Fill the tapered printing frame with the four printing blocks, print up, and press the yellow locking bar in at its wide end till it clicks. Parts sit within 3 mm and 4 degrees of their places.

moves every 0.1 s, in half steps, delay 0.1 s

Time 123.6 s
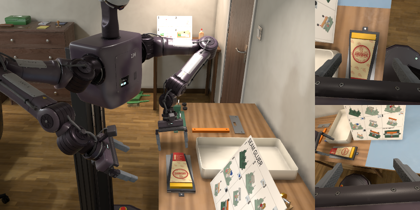C526 R479646456568564537527525407110e372575478 L518695550512592463401512498110e559600625

done
